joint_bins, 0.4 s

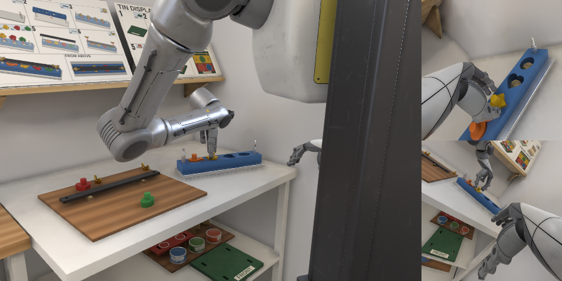R joints -34 13 -29 133 -4 -41 1, 357 -160 62, 31 12 -94, 88 33 34, 104, tips 9 -10 133, 25 112 135, 7 113 135, -11 113 131. L joints 28 28 -53 103 11 -64 50, 614 71 71, 5 -7 -100, -95 29 -7, 35, tips 14 -25 134, 26 -75 135, 7 -77 135, -11 -44 70. Torso joints 903. Base. Camera -485 400 415, 93 -27 -25, -28 -96 2

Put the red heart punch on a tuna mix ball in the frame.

128 128 128 128 128 128 128 255 128 128 128 128 128 128 128 128 128 128 128 128 128 133 132 140 132 118 130 82 128 128 128 128 128 128 128 129 128 128 128 128 128 128 128 128
